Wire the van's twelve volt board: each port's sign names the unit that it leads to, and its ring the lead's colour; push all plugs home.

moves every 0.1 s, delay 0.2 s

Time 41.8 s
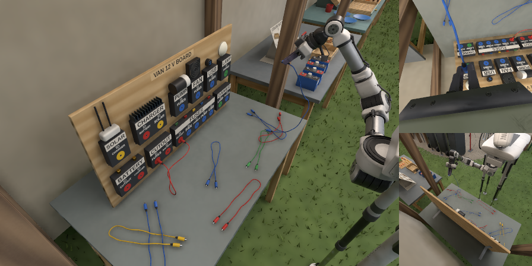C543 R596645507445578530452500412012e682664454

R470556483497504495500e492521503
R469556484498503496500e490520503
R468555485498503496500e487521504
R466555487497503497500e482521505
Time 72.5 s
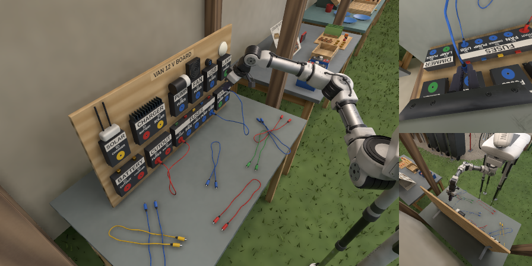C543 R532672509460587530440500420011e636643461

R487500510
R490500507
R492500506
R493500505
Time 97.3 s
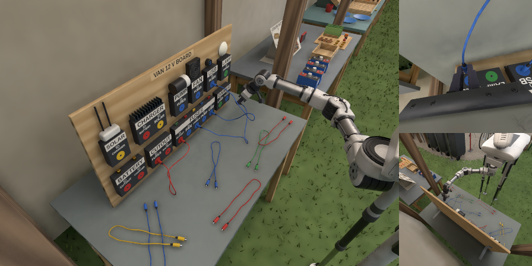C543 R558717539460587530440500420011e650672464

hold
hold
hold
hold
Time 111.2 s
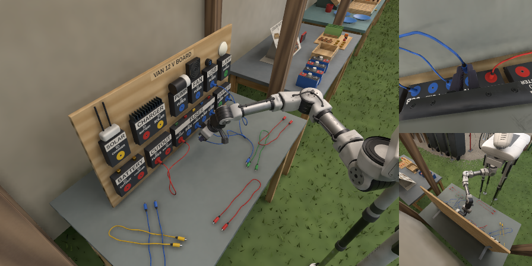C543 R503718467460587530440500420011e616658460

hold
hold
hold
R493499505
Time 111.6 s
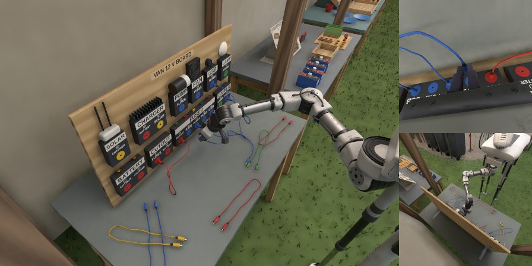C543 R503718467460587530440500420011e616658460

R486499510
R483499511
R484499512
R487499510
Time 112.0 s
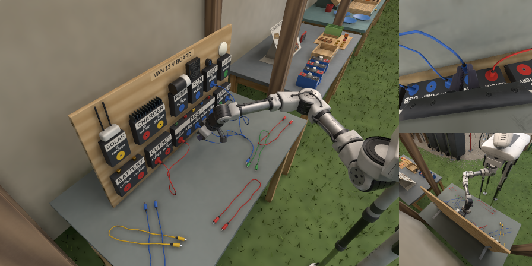C543 R500717470460587530440500420011e612659459

R490500507
R492500505e494498497
R493500505
R493499505
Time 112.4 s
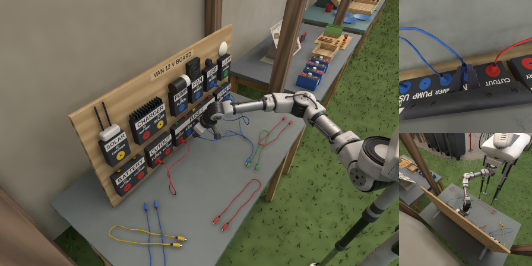C543 R495717474460587530440500420011e608660458

R493500505
R494500505
R494501504
R492500506
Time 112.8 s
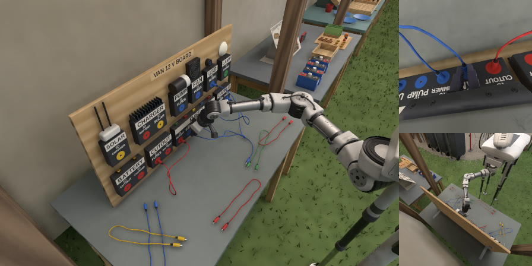C543 R492717476460587529440500420011e605661456

R492501506
R493501505
hold
hold
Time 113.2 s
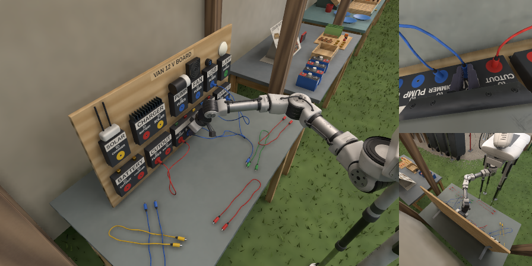C543 R490717477461588529440500420011e603661456

R498500502
R500499501501501500518
hold
R500499501
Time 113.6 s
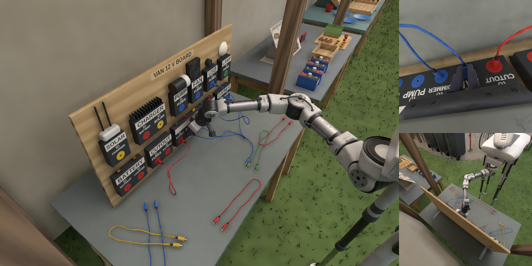C543 R490717477462588529440500420011e603661456

R500500500500500501500
hold
R500500500
R502498499
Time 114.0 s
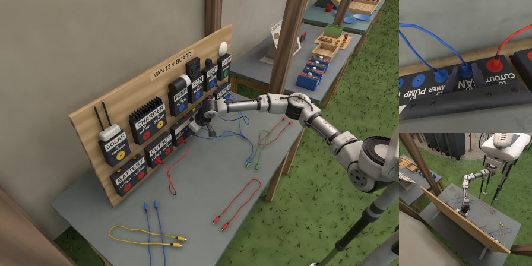C543 R490717477461587530439500420029e603661456

R510489494
R518478487e518482506
R525469482500499500500e524477507
R530468480500497500500e530479508
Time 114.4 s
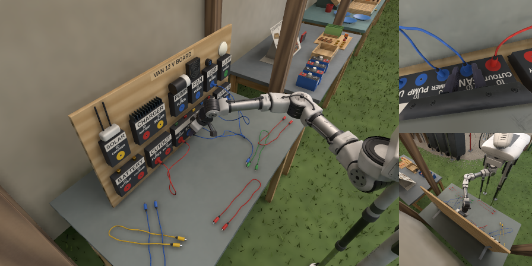C543 R494713475461587530439500420029e607658457

R536480482500488499500e541489511
R540494484500479499500e547498512
R540505488500473500500e551509512
R539511490499470500500e550518510
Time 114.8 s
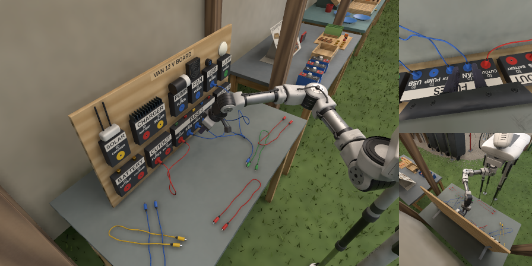C543 R509704466457587523453501412029e624652461

R538513491499469500500e546523507
R538514491500469500500e544524504
R538513491500469500500e539523501
R539513491499469500500e535525500
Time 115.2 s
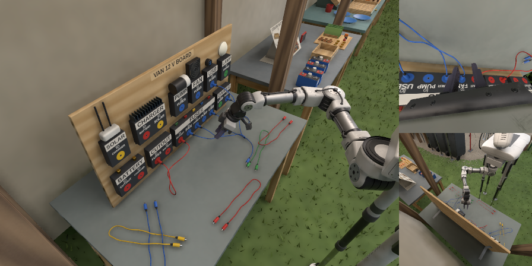C543 R525708462451587503496501400029e644661464

R539514491499469499500e532524498
R540513491500469500500e527521496
R540513491500469500500e525522495
R540512492499469500500e520517495
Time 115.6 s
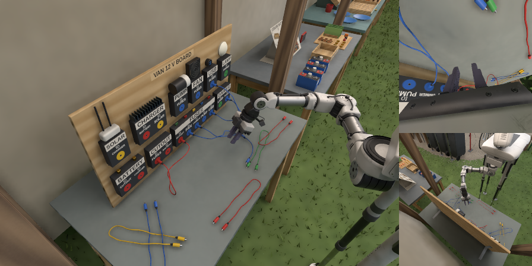C543 R542714458454587481540501409029e658671463

R539515492499470499500e516515495
R535518493500472499500
R525519495500476500500
R514520497500482500500
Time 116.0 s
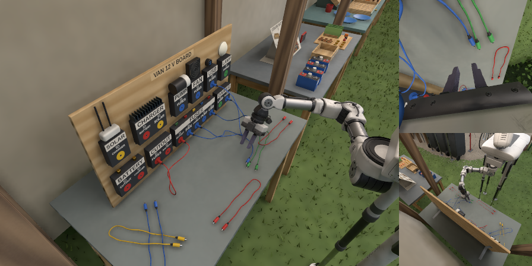C543 R558720454467587463575501434029e666678460

R506514499500490499500
R503507500500495499500
hold
hold
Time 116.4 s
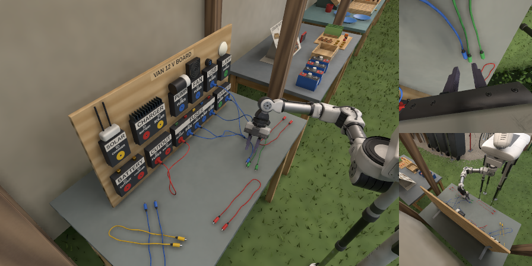C543 R562726453474587457586500449029e665682460

hold
R498512505500499500491
R497523508e495508500
R497526508500499500500e494508500
R498522505
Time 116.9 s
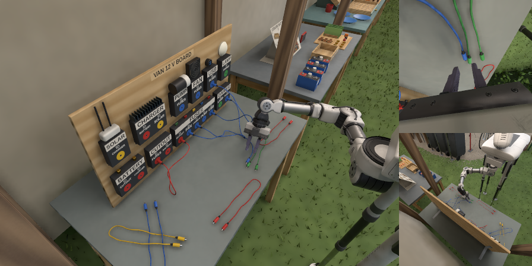C543 R562730454475587457587500450029e664684460

R499518502
R500515501
R500508501
R500503500
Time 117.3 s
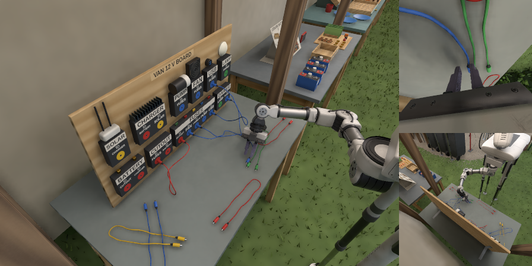C543 R561739456475587457587500451020e663688459

hold
R500502500500500500480
hold
hold
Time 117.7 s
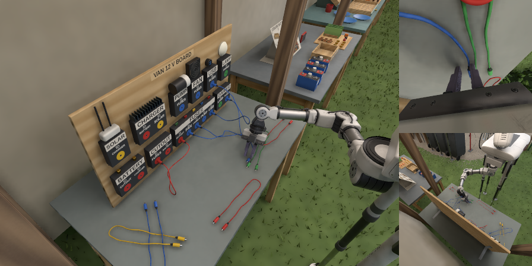C543 R561740456475587457587500451020e663688459

hold
hold
hold
R497499501
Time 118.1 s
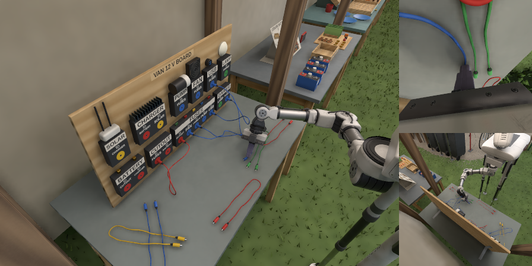C543 R561740456475587457587500451000e663688459

R493494504
R489492506
R488495506
R489501506
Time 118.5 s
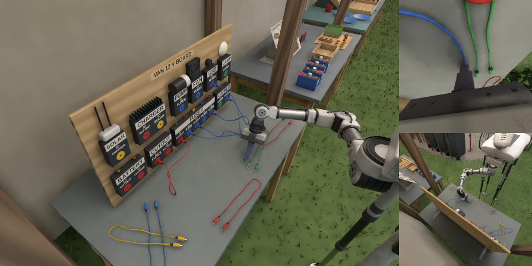C543 R559738457475587457587500451000e660687460

R490507505e489499502
R493508504500500500520
hold
hold
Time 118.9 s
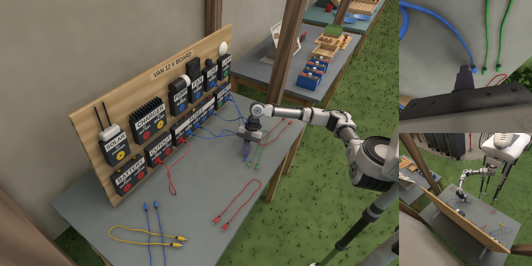C543 R555739460475587457587500451000e656687461

R500500500
hold
hold
R500496500
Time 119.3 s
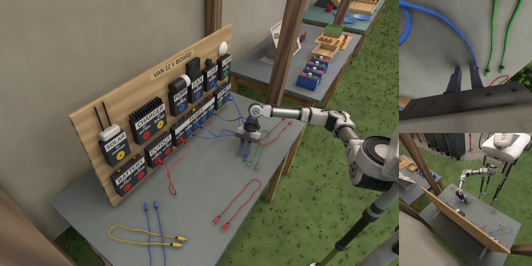C543 R555740460475587457587500451020e656687461

R500488500
R500481499500500500504
R499477497
R498478496500500500508
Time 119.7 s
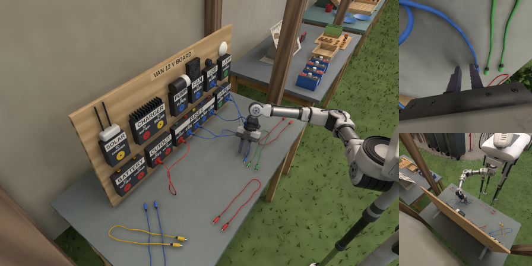C543 R554737460475587457587500451020e656686461

R498481496e499489502
R498486497e499490502
R499492498
hold
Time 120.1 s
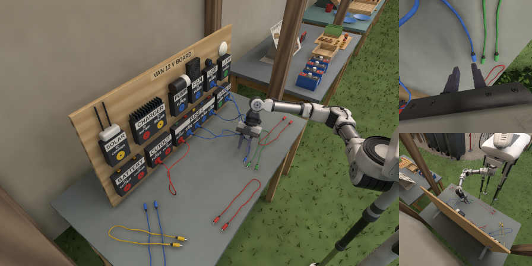C543 R554728459475587457587500451028e655681462

hold
hold
hold
R504510494500498500495
R508520488500496500500
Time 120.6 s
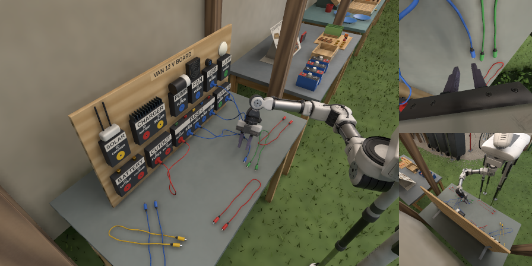C543 R554726458475587457587500451028e655681462

R508524487500496500500
R505523489500497500500
R502520493e502508498
R500516496500499500477e500504499
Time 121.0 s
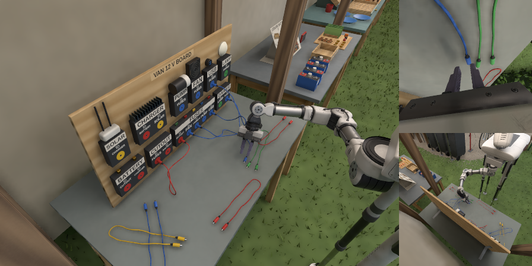C543 R556736453477587455589500455023e658687461

R500509499
hold
hold
R500502500500501499500
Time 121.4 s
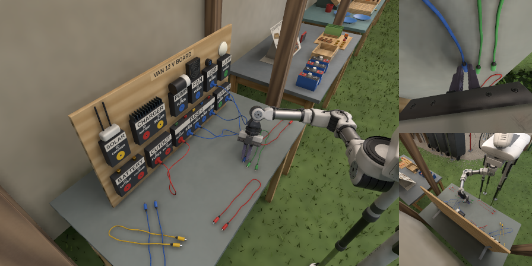C543 R556739452478587455590500456011e658688461

R499492500500502499500
R499479500500505500500
R496469501501513500500
R494468504501520500500e511482501
R491475505500524500500e512484500
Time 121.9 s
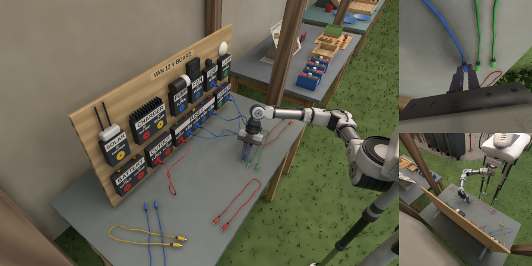C543 R556733452476587457587500451011e659684461

R490482507499527501500e511488499
R488482508500528501500e510488499
R486477510500528500500e503482501
R483471512500528500500e499476502
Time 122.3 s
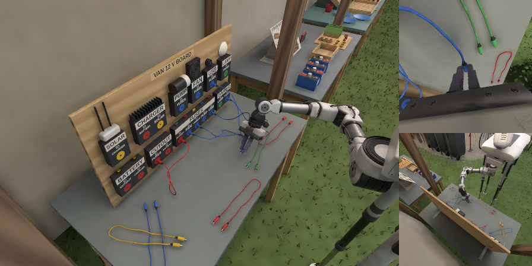C543 R552723455461587469563500422011e664678461

R480466514500528501500e493471503
R478461515501528500500
R477458516500528500500
R475453518500528501500e477461501
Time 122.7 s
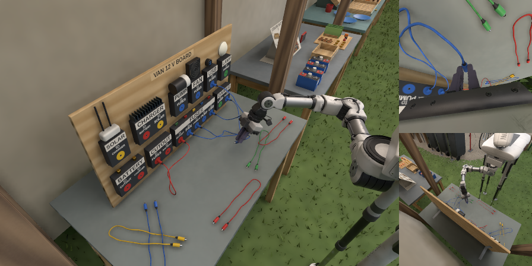C543 R545710461452587487526500404011e661666462

R474452519500528501500e475456498
R474450519501528500500
R474451519501528500500
R471456521500528500500
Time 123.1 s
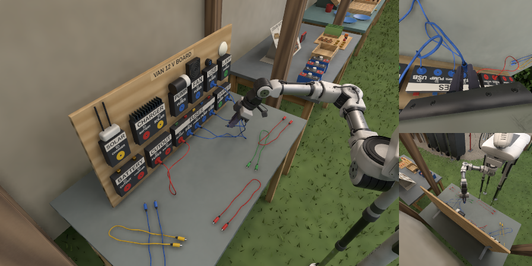C543 R534690469451587507485500401011e650648462

R468464524500526501500
R469480524501520501500e458495496
R474494521501514500500e465505498
R483501514500508500500e478503498
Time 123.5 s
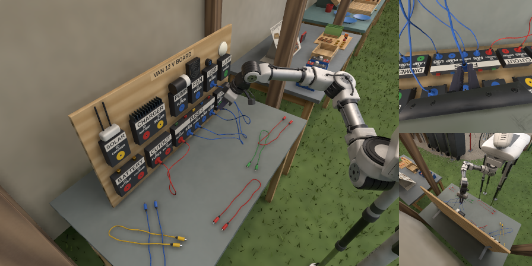C543 R521672478457587526449500414011e633638459

R492501506500504500500e490499498
R498500502
hold
hold
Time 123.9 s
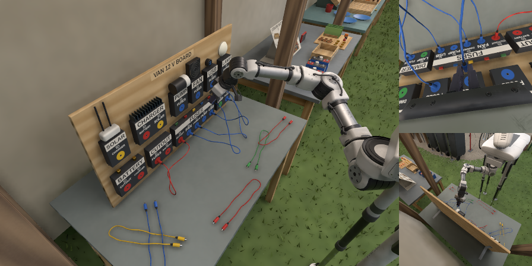C543 R515672483460587530440500420011e626639458

hold
hold
hold
hold
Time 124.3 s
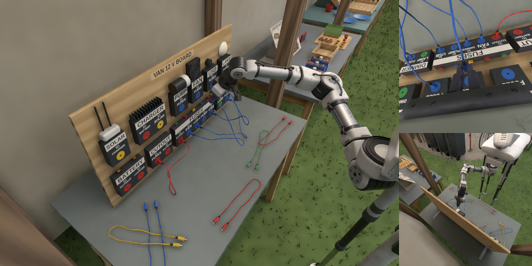C543 R515672483460587530440500420011e627639458

hold
hold
hold
hold
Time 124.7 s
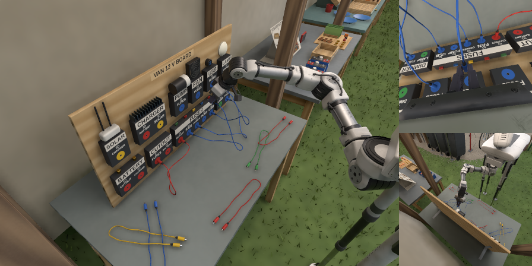C543 R515672483460587530440500420011e627639458

hold
hold
hold
hold
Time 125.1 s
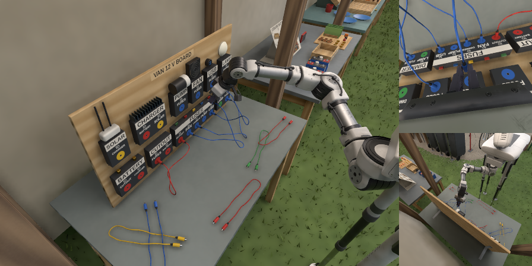C543 R515672483460587530440500420011e627639458

hold
hold
hold
hold
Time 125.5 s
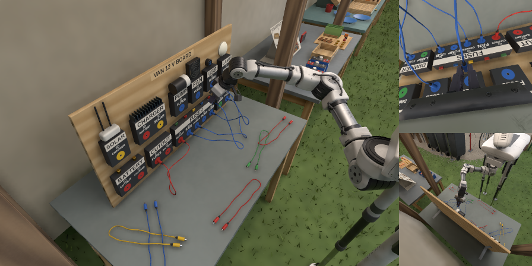C543 R515672483460587530440500420011e627639458

hold
hold
hold
hold
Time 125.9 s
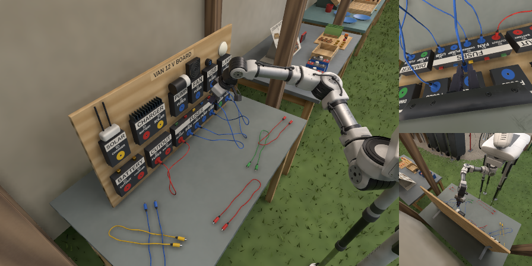C543 R515672483460587530440500420011e627639458

R493499506
R486498512500499501500
R483498514
R483499513
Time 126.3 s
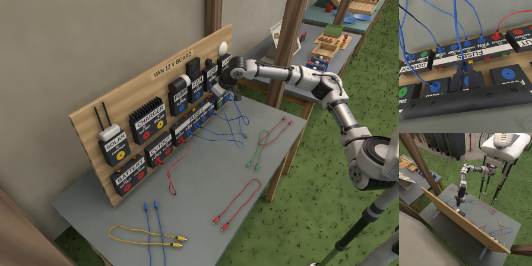C543 R513672485460587530440500420011e623640458

R486499510501500500500
R490500508
R492500506e491499497
R493499505e492499497
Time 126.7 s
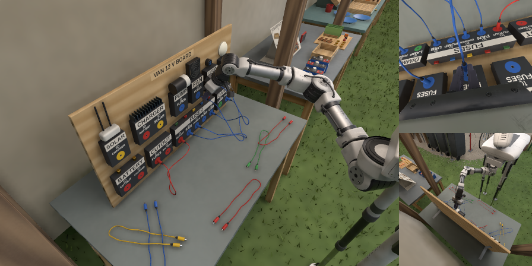C543 R507672490460586530441500419011e616642457

R493499504e492499497
R494500505
R493500506
R491501507
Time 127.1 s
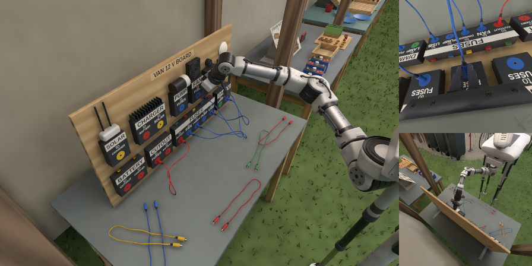C543 R504672492460587530441501419011e613641456

R490502507
R489502508
R490502508
hold
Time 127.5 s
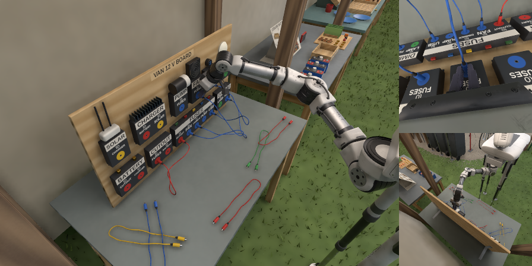C543 R503671493461587529441501419012e610642454

hold
hold
R497501502501500501500
R500501500500500500518
R500500500
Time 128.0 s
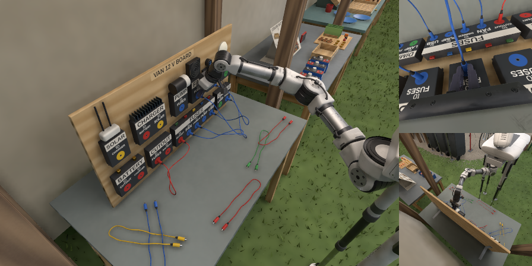C543 R502671494461587529441501419011e609642454

hold
hold
hold
hold
